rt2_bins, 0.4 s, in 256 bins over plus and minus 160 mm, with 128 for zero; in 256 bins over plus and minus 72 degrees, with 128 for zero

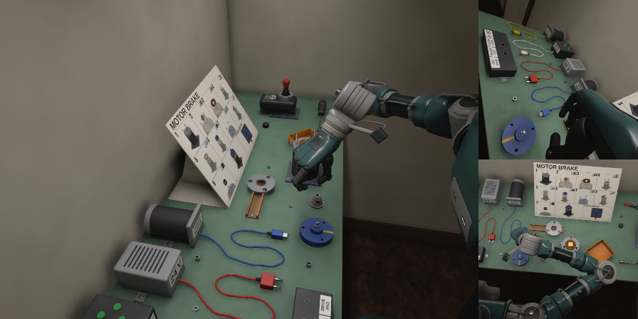R 397 -45 146, 0 0 -100, 76 65 0, 16, tips 17 24 107, 17 69 108, 7 43 75, -10 41 66, -22 39 60. Base. Camera 387 577 682, 23 -77 -59, -96 -26 -4

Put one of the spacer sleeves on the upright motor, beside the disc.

0 119 191 88 128 128 132 219 127 128 128 128 126 127 128 128 128 128 128 128 128 128 128 128 128 128
